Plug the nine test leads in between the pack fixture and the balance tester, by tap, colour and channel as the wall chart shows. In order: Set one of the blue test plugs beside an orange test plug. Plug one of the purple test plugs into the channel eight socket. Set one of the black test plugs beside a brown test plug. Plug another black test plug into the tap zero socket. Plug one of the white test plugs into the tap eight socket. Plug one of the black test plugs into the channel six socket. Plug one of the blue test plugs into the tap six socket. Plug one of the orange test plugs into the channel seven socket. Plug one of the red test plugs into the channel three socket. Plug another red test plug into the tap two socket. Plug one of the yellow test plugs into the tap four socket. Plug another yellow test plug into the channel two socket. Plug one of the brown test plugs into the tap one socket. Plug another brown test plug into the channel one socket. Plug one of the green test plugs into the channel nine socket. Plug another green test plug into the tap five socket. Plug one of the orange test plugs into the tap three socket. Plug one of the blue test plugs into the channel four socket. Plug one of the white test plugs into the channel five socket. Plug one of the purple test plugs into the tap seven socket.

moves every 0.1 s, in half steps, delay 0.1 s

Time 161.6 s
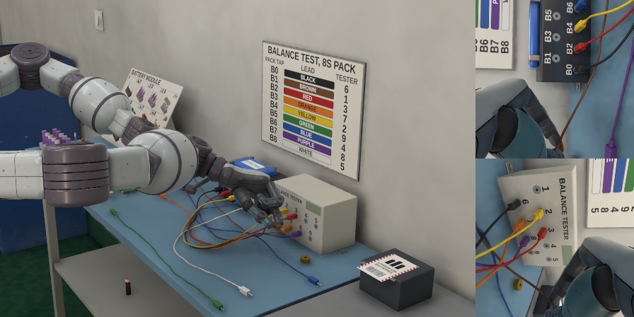C519 R520658613551561440580492560000t520544653i525570656m509554583e424599525 L462663731507561579400509502000t520456653i524430655m509446584e341589748

R484482517501460502500t503520493i503478492m500500497 L478464464500524500500m500500496
R486492516501460502500t503522492i504476490m500501498 L483474466499526503500m500499497
R486496516500460500500m500501498 L489482465499526503500
R484498517500460500500t504522492m500501499 L492486466498526501500t505480493m500498499
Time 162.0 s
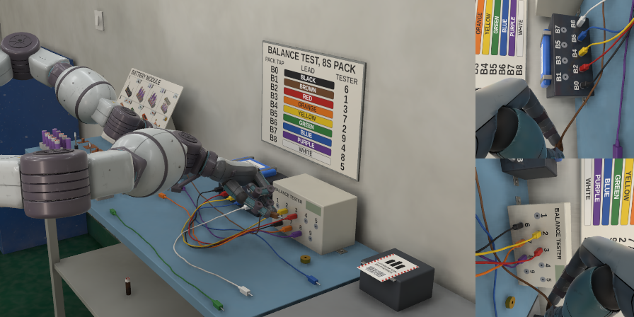C519 R517654617568561459557492582000t519544653i524570655m509555579e418601515 L458655722522561576403509522000t519455653i524430655m509446580e334583752

R485500519501460502500 L495490467499526498500t505482494i503517494
R485502519503458501500 L498494470499528498500t505481493i503518493m500499499e479494515
R487504518503458501500 L502500472498528501500t505480493i503519493
R487508518501460502500 L505502470498528501500
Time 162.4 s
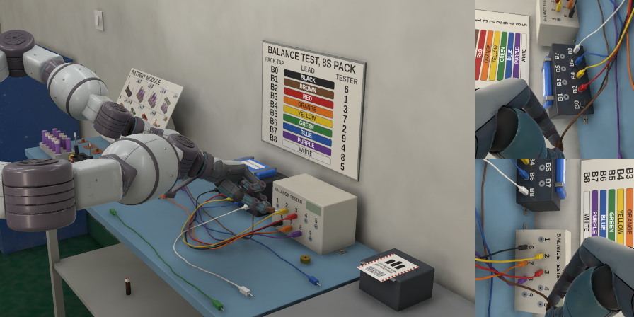C519 R514654622576561478534492594000t519544653i524570655m509556579e413603507 L458654715536561571408509538000t520455653i524429655m509444579e330582755

R488510521501460502500 L508506471500526500500
R487514524501460502500 L512510474500526500500
R489514523501460502500e494494492 L514512475500528500500t505482494i503516494e495510507
R491514522501462502500e498484501 L517512476497526499500t505484494i503515494e495508507
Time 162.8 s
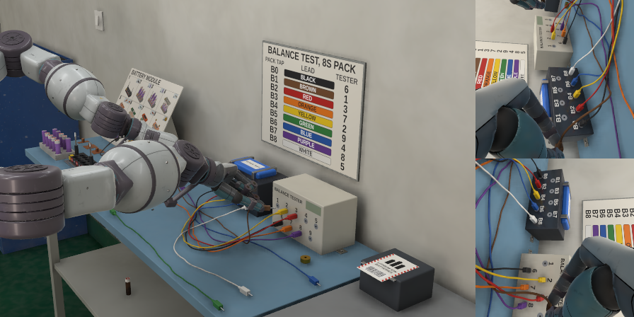C519 R512655628579561500506492600000t519544653i524569655m509556579e411602504 L461655709548561563417508555000t520455653i524429655m509444578e328584757

R494512519501468502500e501476506 L517512480497522499500t505482494i503517494
R497510517501474502500e506482513 L515512486500518500500t505479493i503519493
R499510516501478502500e508496512 L514510488500516500500t504481494i502517494
R499510516500478500500t506522493i504480492e508516507 L514512488500516500500t504488496i501510496m500500499
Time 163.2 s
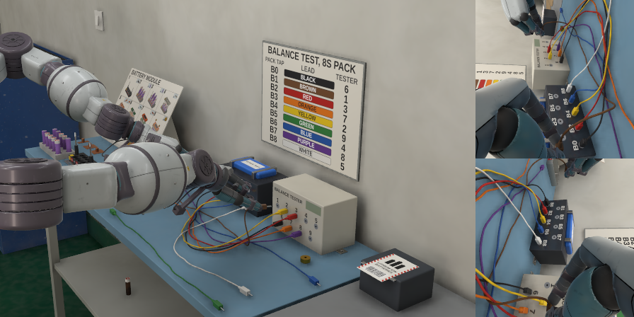C519 R510657632577562518484492598000t519544653i524569655m509556579e412599506 L464658705557561555427508567000t520455653i525429655m509444578e329586757

R498512519500476500500t506518495i503483494m500500499 L520514490500516500500t504491497i501508497
R499516521498476501500t505517495i502484494 L522516491500516500500
R501516524500474500500t506520494i502481493 L526516489497518499500m500500501
R506518530500468500500t506522492i503479491 L533518495497520499500i501508498
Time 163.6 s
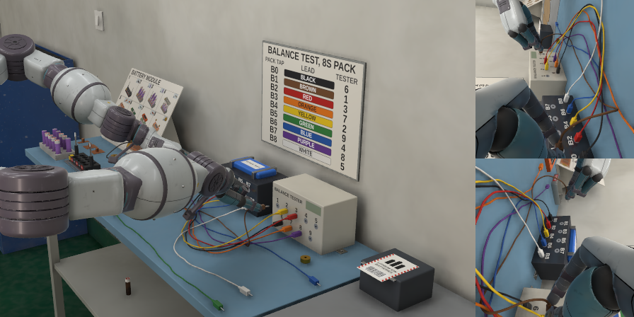C519 R510660638572562532465492593000t519544654i525569655m509556578e415606508 L470661702564561546436509577000t521456653i524429655m509444578e330588757

R511522535501466502500t506523492i504478491 L540522500500520500500t503488497i501510497
R521524541501470502500 L548522507500514500500t503486496i502513496
R530526543500478500500 L548522512500508500500t503484495i502515495
R531520536t506521493i499480492 L536516513t503487496i502513496
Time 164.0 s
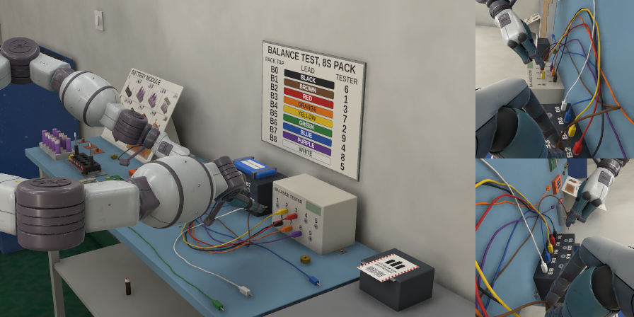C519 R512664645564562546447491584000t519545653i530568655m509555578e421614518 L478665702568561540444509583000t521455653i524429655m509444579e336590753

R523512524t507518494i498483493 L521508512t503488496i502511496
R512502510t508512497i498489496 L508502507499500498500t503490497i501509497
Rt508512497i500490497 Lt503491497i501508497
hold
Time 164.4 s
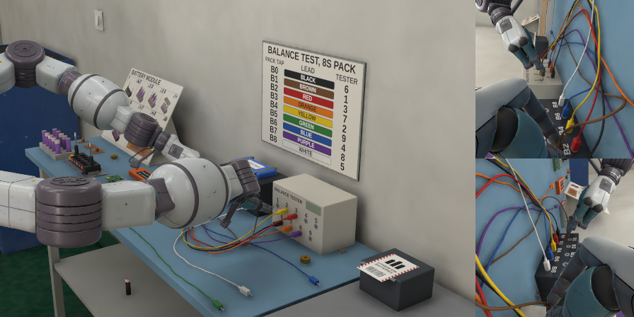C519 R516667650562562548445491583000t520543654i525569655m509555578e424615522 L482667704569561539445509583000t521456653i524429655m509444579e337592752

Rt505513496
hold
Rt502512497
R500500500500498500500
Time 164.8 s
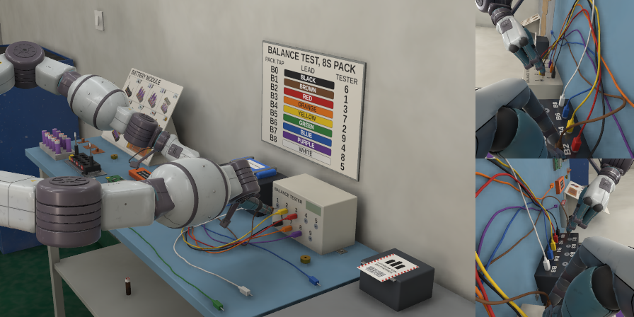C519 R516667650563562548445491583000t523544654i524571656m509555578e424615522 L482667704569561539445509583000t521456653i524429655m509444579e337592752

hold
hold
Rt501511497
hold
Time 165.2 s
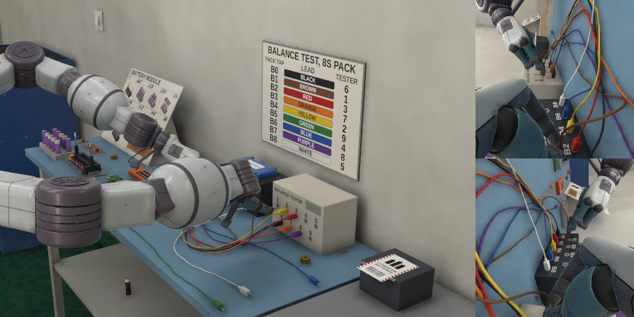C519 R516667650562562548444491583000t523544654i524571656m509555578e424615522 L482667704569561539445509583000t521456653i524429655m509444579e337592752

hold
hold
hold
Rt500511497i502487496
hold
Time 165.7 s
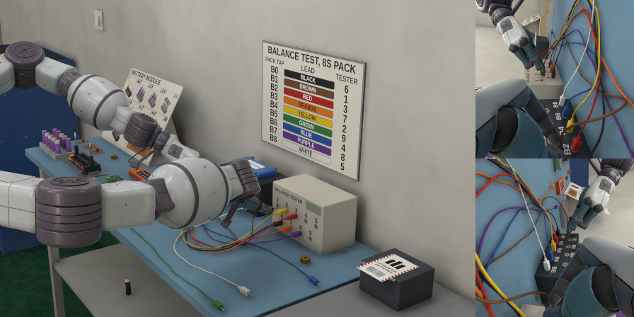C519 R516667650562562548444491583000t522544654i524571656m509555578e424615522 L482667704569561539445509583000t521456653i524429655m509444579e337592752

hold
R499498503503496496500 L507498501
R498494505505492493500 L513496503
R503496505 L513498504
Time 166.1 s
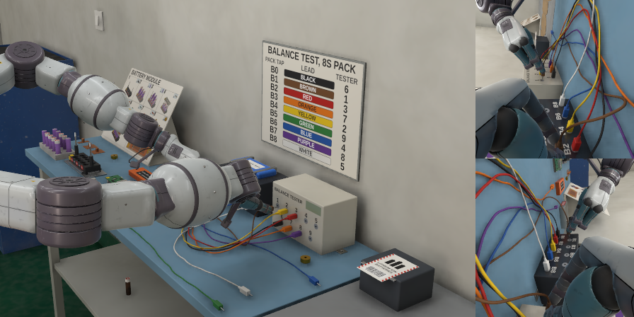C519 R516666650562559551442491581000t521544654i524571656m509555578e424616522 L484667704569561539445509583000t521456653i524429655m509444579e338591751

R507500505 L512500505
R509500504 L508502507
R510502502 L506502508
R509502500
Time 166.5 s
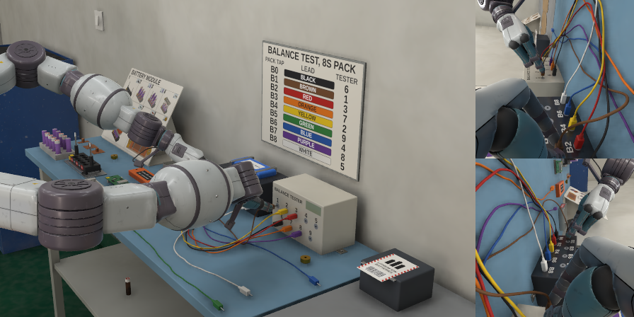C519 R518666651562559552441491580000t521544654i524571656m509555578e425617524 L485667705569561539445509583000t521456652i524429655m509444579e339591750

Rt501513496i502485495 L504500503t502488497i502510497
Rt501515495i503483494 Lt502486496i502513496
Rt501517494i503481493 Lt502484495i502515495
Rt502521493i504477491m500500501 L502502504t503481493i503519493
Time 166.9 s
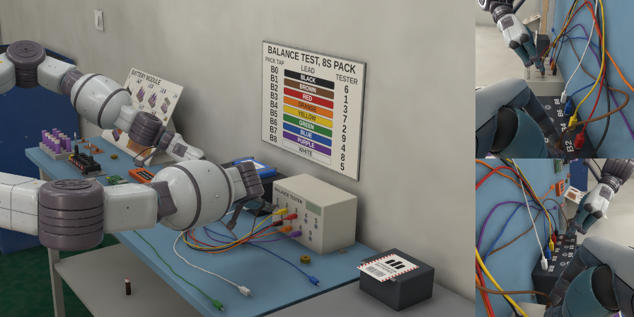C519 R518666651562559552441491580000t521544654i524570656m509555578e425617524 L485667705569561539445509583000t521455653i524429655m509444579e339591750

R506504504t503524491i505475489 L505504506t504478492i504521492
R509506504 L507506510
R510506506 L509506509
L509504509
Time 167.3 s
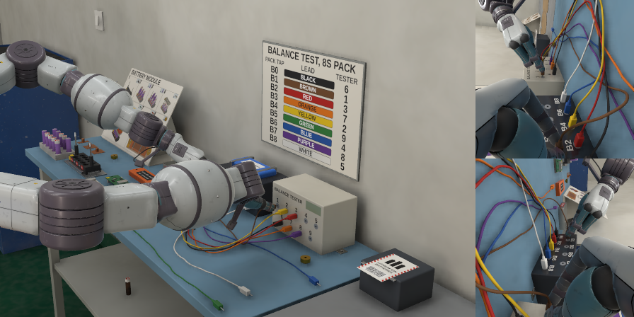C519 R519666651562559552441491581000t520544653i524570655m509556579e425617525 L486667706569561539445509583000t520454652i526429655m509444579e339591750

R506504504 L507504505
R509504504 L506504508
R510506506 L509506509
R513506507 L513506512
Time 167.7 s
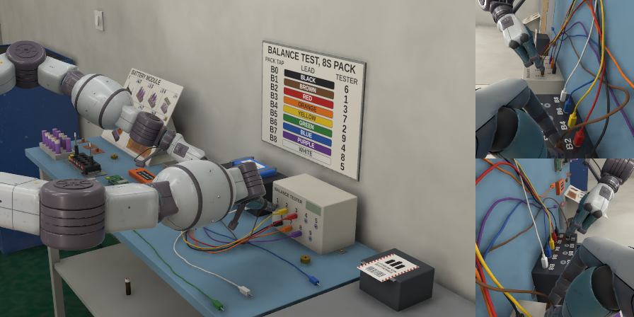C519 R519666651562559552441491581000t521544653i525570655m509556579e425617525 L486667706569561539445509583000t520454652i526429655m509444579e340591750

R516506510 L515506513
R517508512 L516508514
R520508513 L517508516
R520508513 L517510516
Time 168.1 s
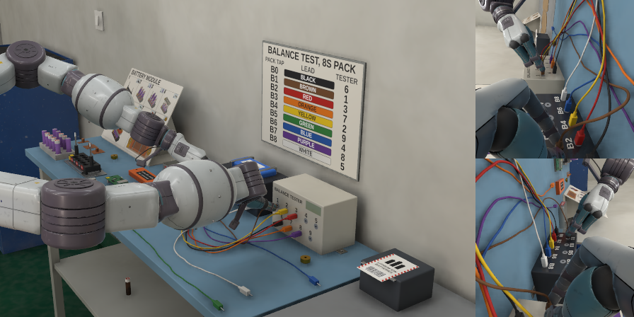C519 R520666652562559552441491580000t521545653i525570655m509556579e426618526 L487667707569561539445509583000t521454652i526429655m509444579e340591749

R519508511 L515510513
Lt503480493i502522491
R512506505 L510508511
R507504505 L506506508
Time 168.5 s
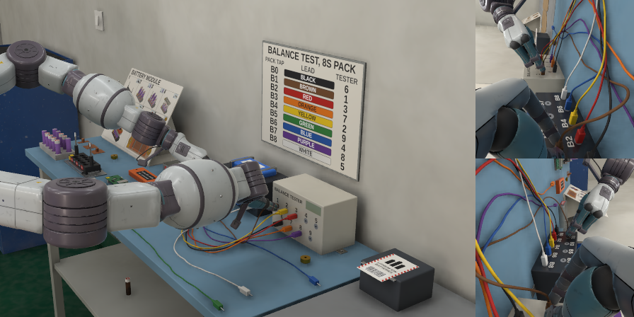C519 R521666652562559552441491580000t521545653i525570655m509556579e426618527 L488667707569561538445509583000t520454652i524429655m509444579e340591749

R504504503 L505504506
R501502502 L502502504
R500502500 L499502503
R497500499 L499502503
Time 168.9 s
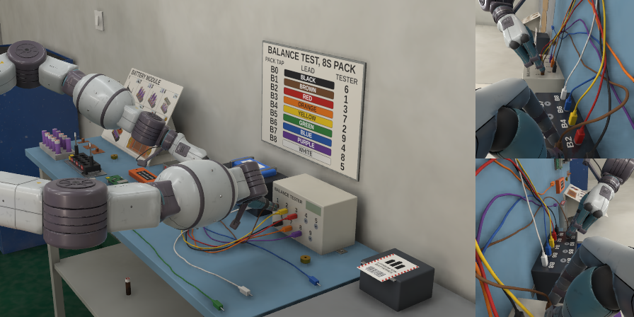C519 R520666652562559552442491581000t521545653i525570655m509556579e426617526 L487667707569561539445509583000t519454652i524429655m509444579e340591750

hold
Rt503519494i503481493m500500499 L499500503
Rt503516495i503483494
Rt503512497i502488496
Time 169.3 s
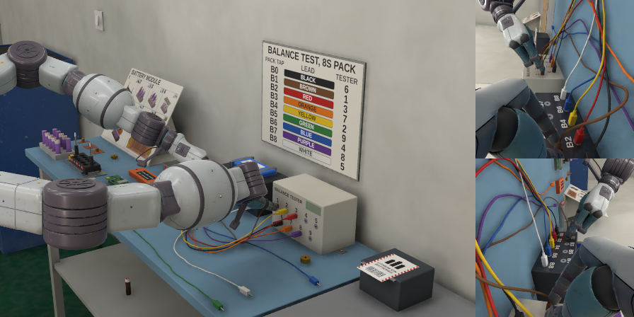C519 R520666652562559552441491581000t520545653i525570655m509556579e426617526 L487667707569561539445509583000t519454652i524429655m509444579e340591750

hold
Ri501487496
Rt501507498i500493498 Lt502489497i502513496
Rt500501500i500499500 Lt500499500i500501500
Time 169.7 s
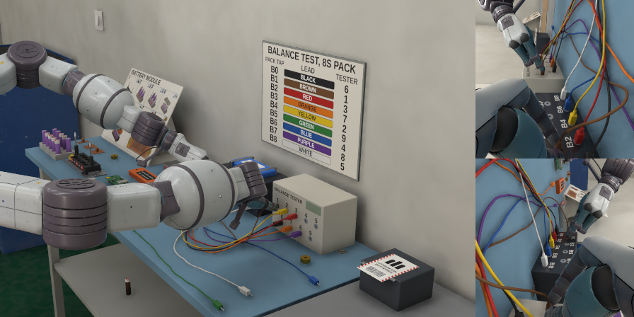C519 R520666652562559552441491581000t520544654i524571656m509555578e426617526 L487667707569561539445509583000t519455652i524428655m509444579e340591750

Rt500499500i501500500 Lt500501500i500499500
Ri501500500
Rt501499499i501501499 Lt500501499i500500499
Ri500501499
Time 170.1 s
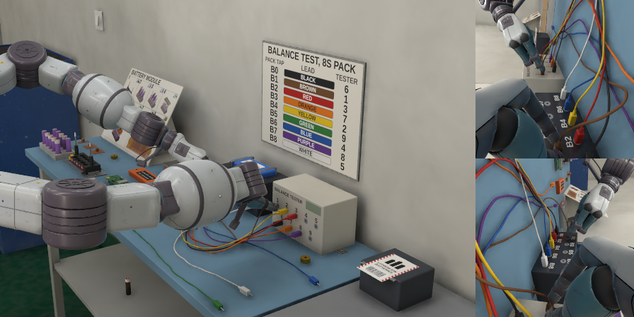C519 R520666652562559552441491581001t520542654i525572656m509555578e426617526 L487667707569561539445509583001t519456652i524426655m509444579e340591750

Rt501496499i500505499 Lt501503500i500498500
Rt501496500i499505500m500499506 L500500500i500498500
Rt501497500i499503500m500499507 Lt500501501
Rt500500501m500500507
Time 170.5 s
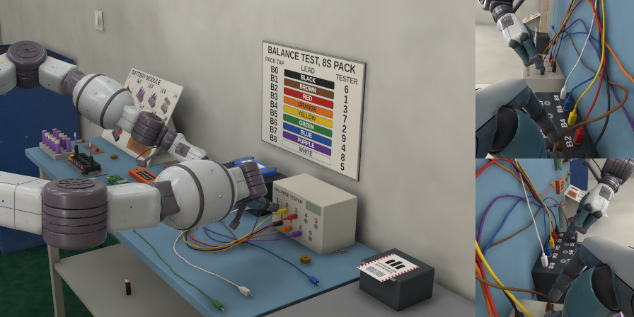C519 R520666652562559552441491581007t521539653i525577655m509554583e426617526 L487667707569561539445509583004t519459652i524424655m509444579e340591750

Rt500501500i499500500m500500508 Lt501500500m500499504
Lt502501500m500502508
R496496497m500499504 L496496497m500501505
R488486490m500500503 L487486493m500501508
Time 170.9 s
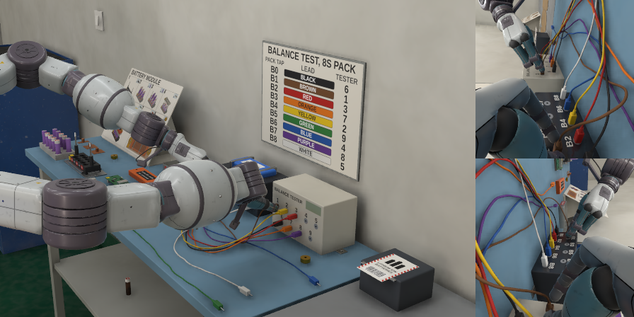C519 R520666652562559552441491581006t521540653i524577655m509554591e425617525 L487667707569561539445509583004t521459653i524424655m509445585e340591750

R478474473 L472474485t501501500m500500507
R464464446500504500500 L447462475500498500500i500499500e470462515
R457462428500512500500i500499500 L432462467500490500500e463466521
R457470423500522500500 L429468466501478502500m500500501e473484518
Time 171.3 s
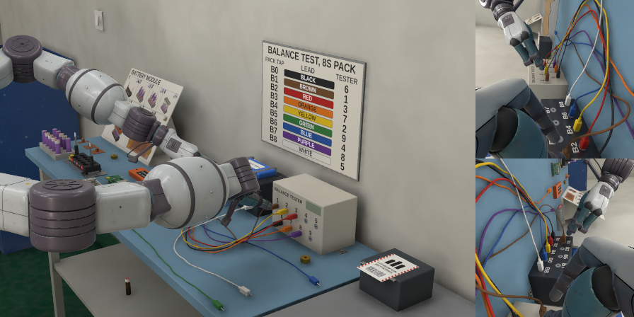C519 R513660642565559549445492583006t521540653i524577655m509554593e419614514 L477660703568561541443510581005t521460653i524423655m509445592e334585753

R460484428501530502500 L435484468501470502500e486498512
R466494432501534502500 L439492472501468502500e495496503
R471500436501532502500 L443500475501468502500e503496496
R474498444501530502500 L449500478500470500500e509496491
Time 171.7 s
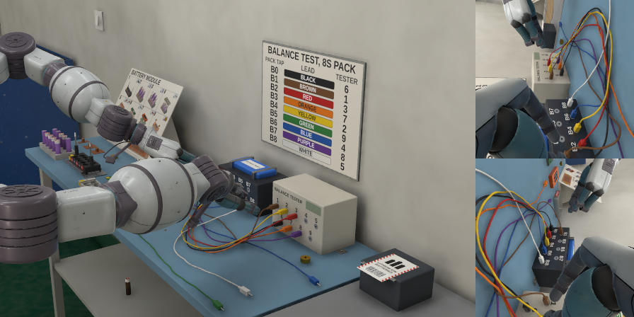C519 R506657625575559531468491594005t521540653i524576655m509554593e407611498 L462657697556561556425509565005t521460653i524423655m509446592e331585755

R476498447501528502500 L455500478500472500500
R479502450500526500500 L459504480501472502500
R480504452500526500500 L459504480501472502500
R480506452501528502500 L459506480501472502500e525490474
